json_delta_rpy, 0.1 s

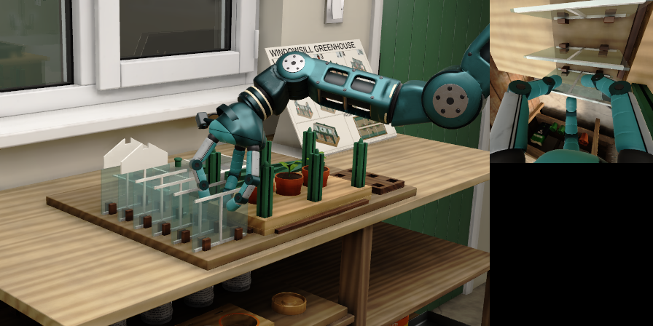R 621 -80 996, 22 26 -94, -91 -29 -29, 35, tips 0 -26 152, 22 13 153, -22 13 152. Base. Camera 534 1150 1380, 4 -97 -25, -100 -5 3

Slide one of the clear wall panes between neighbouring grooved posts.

{"arm": {"grip": 0.17}}
